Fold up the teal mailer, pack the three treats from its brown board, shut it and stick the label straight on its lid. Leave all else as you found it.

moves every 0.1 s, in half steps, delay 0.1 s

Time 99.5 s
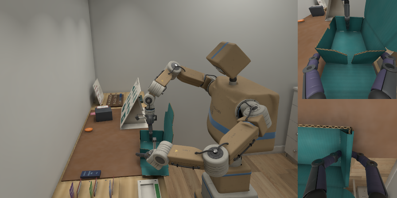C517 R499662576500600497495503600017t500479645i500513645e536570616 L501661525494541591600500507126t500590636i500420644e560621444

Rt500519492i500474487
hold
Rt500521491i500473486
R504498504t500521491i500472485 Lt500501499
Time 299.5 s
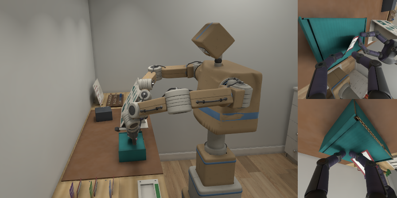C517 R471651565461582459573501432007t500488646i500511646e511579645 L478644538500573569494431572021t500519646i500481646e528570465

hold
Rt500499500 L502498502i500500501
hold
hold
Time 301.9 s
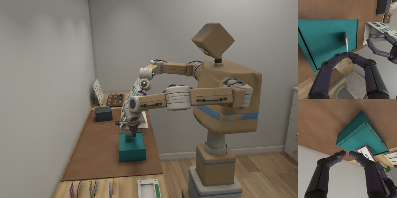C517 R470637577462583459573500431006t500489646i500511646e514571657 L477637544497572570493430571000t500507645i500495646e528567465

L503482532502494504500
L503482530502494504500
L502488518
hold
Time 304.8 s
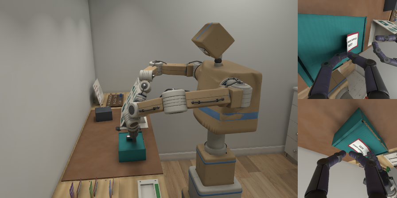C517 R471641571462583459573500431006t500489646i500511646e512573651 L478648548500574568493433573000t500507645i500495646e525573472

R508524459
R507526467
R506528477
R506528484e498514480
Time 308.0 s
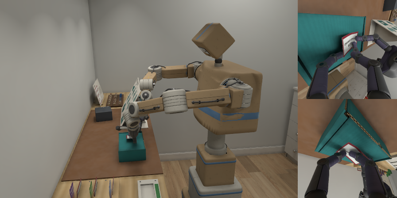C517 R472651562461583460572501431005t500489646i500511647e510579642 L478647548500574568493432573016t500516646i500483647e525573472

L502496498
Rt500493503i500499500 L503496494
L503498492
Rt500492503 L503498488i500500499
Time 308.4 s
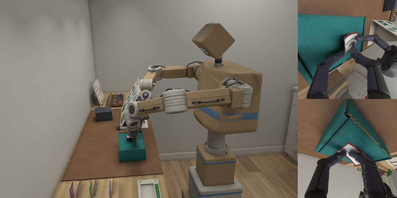C517 R472651562461583460572500431005t500489646i500511647e510579642 L478647547500574568493432573015t500516646i500484647e525573472

L505498486
L506496484
L506496482i500499500
Rt500492503 L505498486
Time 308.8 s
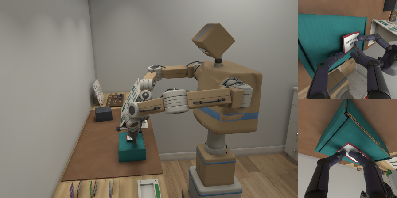C517 R472651562461583460572501431005t500489646i500510647e510579642 L478647544500574568493432573015t500516646i500485646e526573470

L503498488
Ri500501500 L503496488
L503498492
L502498498
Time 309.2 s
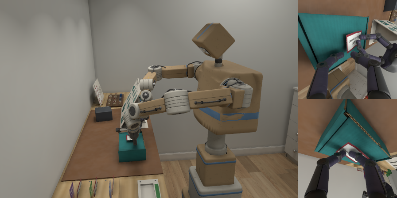C517 R472651562461583460572501431006t500489646i500511647e510579642 L479647542500574568493432573015t500516646i500484646e527572468

hold
hold
R502496500 L504490482t500507500i500493500
R503486494 L508480463
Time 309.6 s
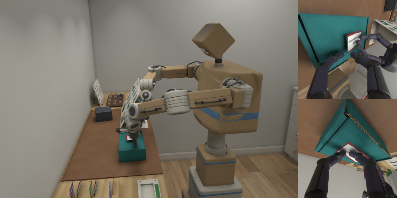C517 R472650562461583460572500431008t500487647i500511647e510578642 L479646540500574568493433573018t500518646i500483646e527572466

R510486481 L521466454
R519494474t500503499 L533454451t500502500
R514508481t500506498 L539448448
R507518493t500506498 L541446446
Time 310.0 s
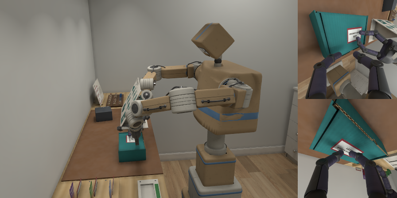C517 R474650558462583460572500431011t500484648i500511647e510578639 L483639531500574568493432573029t500523646i500477646e531567458

R504514502 L542446442
R506510503t500502499 L540448442
R506498499t500502499 L528468463
R507486493t500502499 L511488487
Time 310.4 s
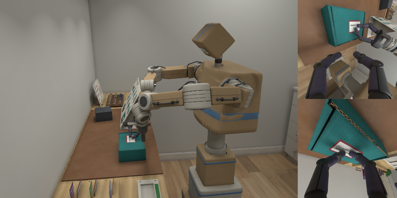C517 R474651557461583460572501431008t500487646i500511647e510579637 L491628518499573568493432573029t500523646i500477646e542559444

R506486478t500503499 L502498502500502498500
R507494471t500501500 L502496504
R506508478t500500501
R505518492
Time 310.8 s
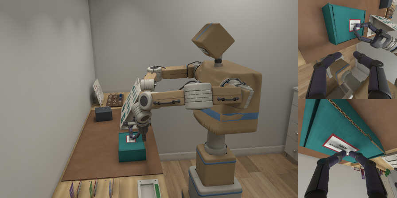C517 R475650552462583460572500431005t500489646i500511647e510578633 L491628518501573568493432573029t500523646i500477646e542559445

R502514502t500499500
R504508504
R504496500i500499500
R505484494t500498501
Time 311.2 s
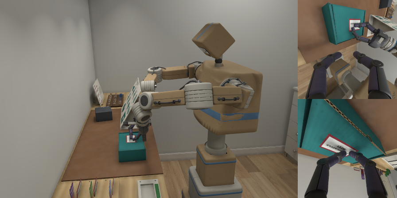C517 R475651551461583460572500431005t500490645i500511647e510580632 L491628518501573568493432573029t500523646i500477646e542559445

R504484480
R507494471
R506510478
R505518492
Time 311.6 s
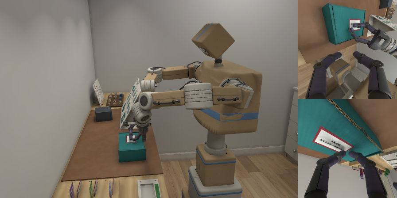C517 R475650546462583460572500431006t500488646i500511647e510579628 L491628518501573568493432573029t500523646i500477646e542559445

R502514502t500501500
hold
hold
Rt500499501
Rt500498501
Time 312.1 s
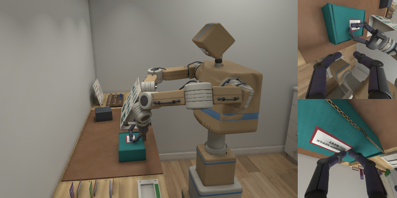C517 R475651546461583460572501431004t500490645i500511647e510580627 L491628518501573568493432573029t500523646i500477646e542559445

hold
R506506503t500491502i500506500
R506496503t500478501i500520499
R504480504t500475501i500518500
R503452512t500478500i500511500e499464506
R506432523t500496499
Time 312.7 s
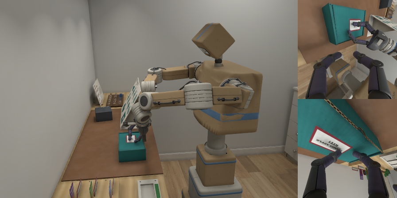C517 R475650546461583460572500431037t500471646i500525646e510579627 L491628518501573568493432573029t500523646i500477646e542559445

R512436545t500505500
R515448568t500507500
R516456582t500505500
R516460586
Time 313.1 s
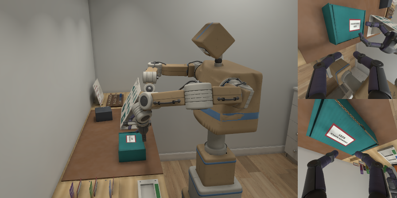C517 R477637555461583460572500431042t500469646i500528646e510570636 L491628518501573568493432573029t500523646i500477646e542559445

R516462584
R516464578
R513476552
hold
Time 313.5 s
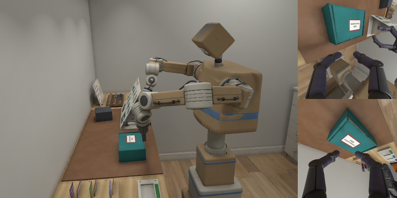C517 R480628574461583460572500431040t500471646i500528646e514566655 L491628518501573568493432573029t500523646i500477646e542559445

R502498502
hold
hold
hold
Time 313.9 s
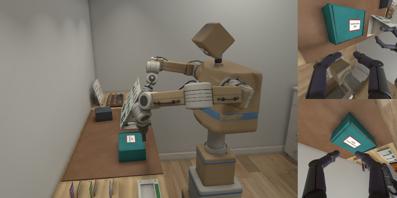C517 R480628574462583460572500431040t500471646i500528646e514566655 L491628518501573568493432573029t500523646i500477646e542559445

hold
R502498502
hold
hold
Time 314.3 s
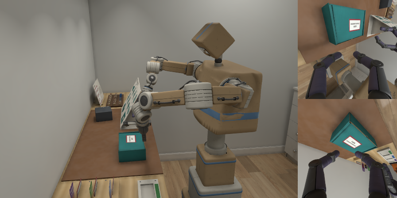C517 R480628574462583460572500431040t500471646i500528646e514566655 L491628518501573568493432573029t500523646i500477646e542559445

R504498502
hold
hold
hold
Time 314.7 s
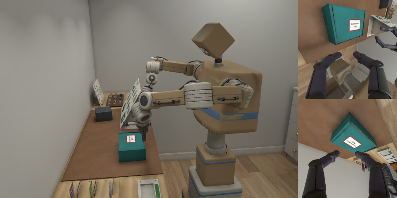C517 R480628574462583460572500431040t500471646i500528646e514566655 L491628518501573568493432573029t500523646i500477646e542559445

done
